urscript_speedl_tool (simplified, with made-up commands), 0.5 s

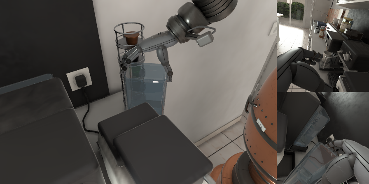R 8 260 380, -18 97 -16, -98 -16 15, 81, tips 13 -17 99, 18 96 100, 3 96 101, -10 97 97. L 125 179 32, -62 47 63, 71 0 70, 81, tips 13 10 103, 18 -89 104, 3 -89 105, -11 -90 102. Camera 1425, -3 63 77, 100 4 0

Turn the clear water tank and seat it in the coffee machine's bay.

right: speedl(in_tool([0.030, 0.064, 0.018, 0.01, 0.13, -0.66]), a=5)
right: rq_move(0)
right: set_thumb([0.000, 0.000, 0.000])
right: set_index([0.000, 0.000, 0.000])
right: set_middle([0.000, 0.000, 0.000])
right: set_ring([0.000, 0.000, 0.000])
left: speedl(in_tool([0.000, 0.000, 0.000, 0.00, 0.00, 0.00]), a=5)
left: rq_move(0)
left: set_thumb([0.000, 0.000, 0.000])
left: set_index([0.000, 0.000, 0.000])
left: set_middle([0.000, 0.000, 0.000])
left: set_ring([0.000, 0.000, 0.000])
